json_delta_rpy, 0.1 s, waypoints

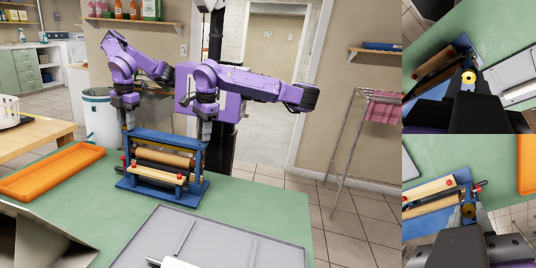R 512 -161 240, 0 -1 -100, -8 -100 1, 29. L 460 121 241, 0 0 -100, 65 76 0, 29. Base. Camera 1192 384 586, -86 -32 -40, -37 93 6

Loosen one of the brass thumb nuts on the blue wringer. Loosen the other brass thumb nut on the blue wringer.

{"right": {"position": {"x": -0.2, "y": 0.0, "z": -0.4}, "rotation": {"roll": 0.1, "pitch": 0.1, "yaw": 43.1}, "grip": 0.19}, "left": {"position": {"x": 0.7, "y": -0.4, "z": 0.4}, "rotation": {"roll": 0.0, "pitch": 0.0, "yaw": 43.1}, "grip": 0.19}}
